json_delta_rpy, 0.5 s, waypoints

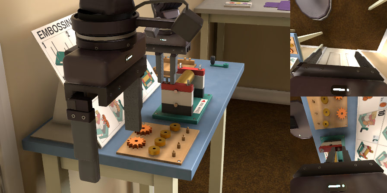R 555 -150 107, 0 0 -100, 100 0 0, 22. L 433 421 242, 0 0 -100, 0 100 0, 110. Base. Camera 239 812 484, 34 -86 -39, -93 -35 -2

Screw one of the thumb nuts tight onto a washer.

{"right": {"position": {"x": -0.1, "y": 0.7, "z": 19.6}, "rotation": {"roll": 0.0, "pitch": 0.1, "yaw": 0.5}, "grip": 0.32}, "left": {"position": {"x": 0.0, "y": -0.1, "z": 0.0}, "rotation": {"roll": 0.1, "pitch": -0.1, "yaw": 0.0}}}
